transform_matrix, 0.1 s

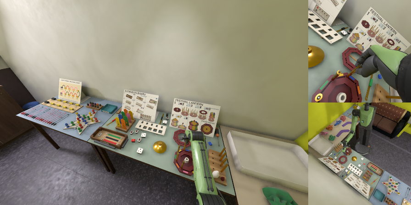R 622 -185 926, 0 0 -100, 100 -8 0, 1, tips 15 38 124, 25 56 126, 6 52 124, -10 43 56. Base. Camera 137 9 1609, 81 8 -58, 10 -99 0
matrix: 0.085 0.996 0.000 0.622 0.996 -0.085 0.001 -0.185 0.001 0.000 -1.000 0.926; gripper: 0.001; thumb: 0.015 0.038 0.124; index: 0.025 0.056 0.126; middle: 0.006 0.052 0.124; ring: -0.010 0.043 0.056
base: 0.000 0.000 0.000

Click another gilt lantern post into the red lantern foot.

matrix: 0.077 0.997 0.001 0.625 0.997 -0.077 0.000 -0.184 0.000 0.001 -1.000 0.921; gripper: 0.000; thumb: 0.017 0.047 0.121; index: 0.022 0.046 0.122; middle: 0.006 0.050 0.124; ring: -0.010 0.042 0.056
